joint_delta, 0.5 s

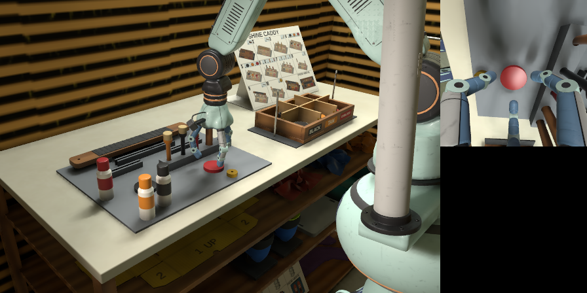R joints -14 30 116 -5 26 41, 412 106 47, 1 0 -100, 92 -38 1, 68, tips 0 -42 147, 36 21 147, -36 21 147. Torso joints 271. Base. Camera -281 782 527, 64 -64 -43, -70 -71 2

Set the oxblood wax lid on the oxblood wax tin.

R500510499501490498501t500500500i500500500m500499500 B500500500
